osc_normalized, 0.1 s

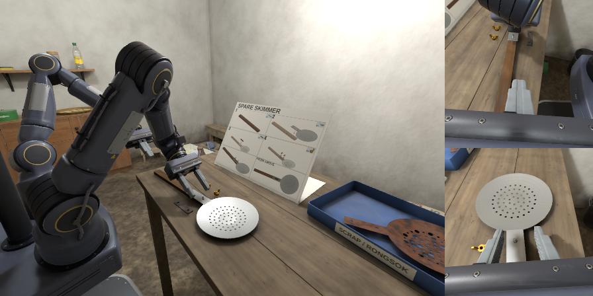R 375 -291 51, -6 -79 -61, -100 7 0, 46. L 371 -19 101, -3 -82 -57, -100 4 0, 0. Base. Camera 10 -726 400, 69 63 -35, 66 -75 -3

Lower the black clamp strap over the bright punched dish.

[-0.086, 0.086, 0.004, 0.089, -0.003, 0.002, 0.41, 0.000, 0.000, 0.000, 0.000, 0.000, 0.000, 1.00, 0.000, 0.000, 0.000]
